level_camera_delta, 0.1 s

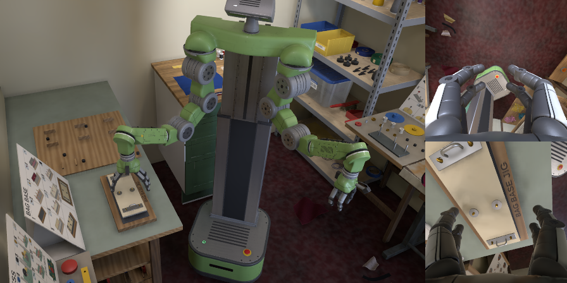R -300 1126 1164, 1 100 -6, 100 0 9, 126, tips 18 -74 146, 18 73 146, -18 73 147, -18 -73 147. L 560 1086 1067, 0 100 0, -72 0 -69, 40, tips 18 28 147, 18 -28 146, -18 -28 146, -18 28 146. Base. Camera 2031, 3 60 80, 100 -4 0

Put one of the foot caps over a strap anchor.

R486493521500500500485t500512500i500489500m500490500r500510500 L500500500500500500501i500500500m500500500r500500500 B500500500
